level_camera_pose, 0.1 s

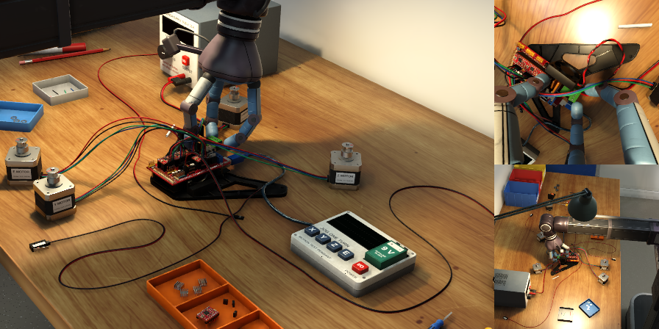R -23 548 1058, -16 97 -17, 68 24 69, 44, tips 0 -49 146, 18 11 147, -18 11 147. Camera 589, 2 49 87, 100 -4 0
R494637515484597483568524569044t500500500i500500500m500500500

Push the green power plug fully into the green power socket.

R494638515484597483568524569045
